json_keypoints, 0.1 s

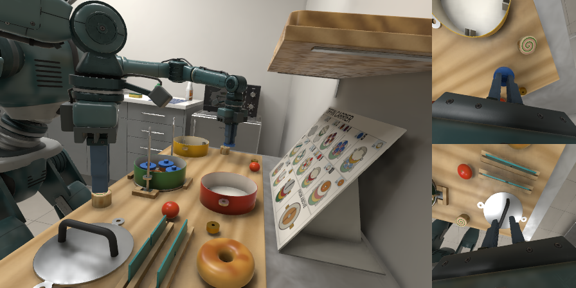R 435 -297 962, 0 0 -100, 50 -87 0, 23. L 568 280 911, 1 1 -100, 71 71 2, 12. Base. Camera 650 -600 1127, -14 96 -26, 98 18 11
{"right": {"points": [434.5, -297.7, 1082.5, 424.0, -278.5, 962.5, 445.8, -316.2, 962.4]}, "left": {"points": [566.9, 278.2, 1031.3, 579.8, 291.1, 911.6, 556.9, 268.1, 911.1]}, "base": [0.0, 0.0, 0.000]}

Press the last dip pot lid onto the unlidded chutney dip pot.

{"right": {"points": [434.4, -297.8, 1082.7, 424.0, -278.6, 962.7, 445.8, -316.2, 962.7]}, "left": {"points": [542.7, 229.0, 1042.2, 550.9, 237.1, 922.3, 536.5, 222.7, 922.1]}, "base": [0.2, 0.0, 0.000]}
